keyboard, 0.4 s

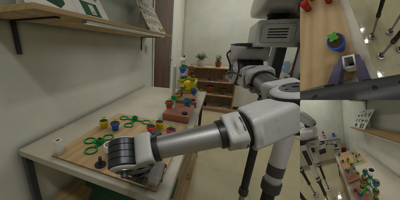R 17 379 443, 32 72 62, 89 -1 -45, 25. Base. Camera 434, 0 30 95, 100 -1 0

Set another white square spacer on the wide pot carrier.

> a5 r46 w13 x4
